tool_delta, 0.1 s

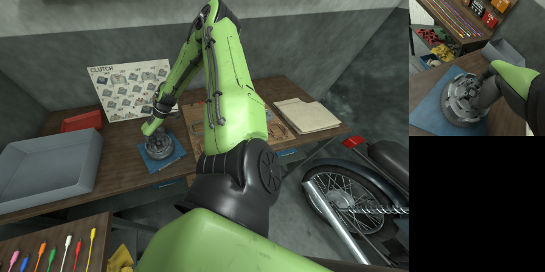R -222 520 374, 0 100 -1, -82 -1 -57, 21, tips 15 22 124, 15 72 126, 6 43 74, -10 40 66. Base. Head -66 52. Camera 605, 0 79 61, 100 0 0

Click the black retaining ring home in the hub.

R501499496500500500499t500500500i500499500m500500500r500500500 B500500500
